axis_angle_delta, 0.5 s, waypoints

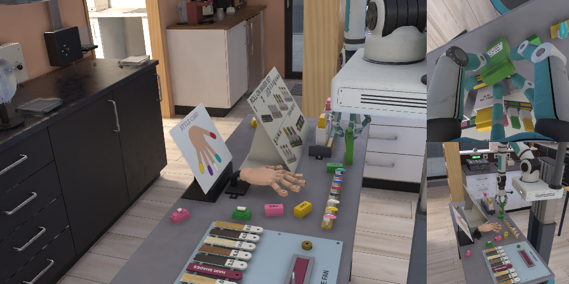R 206 -280 118, 0 0 -100, 95 32 0, 44, tips 0 -30 146, 39 -12 147, 17 24 147, -18 25 146, -41 -13 146. Base. Camera -51 1180 725, 43 -81 -40, -89 -45 -6

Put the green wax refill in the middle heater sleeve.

position: 0.0 0.0 -1.0; rotation: -0.12 0.12 0.99 0.5; gripper: 2.8; thumb: 0.0 0.8 0.0; index: -0.5 0.1 0.0; middle: -0.5 -0.7 0.0; ring: 0.5 -0.7 0.0; little: 0.7 0.2 0.0
base: 0.0 0.0 0.0
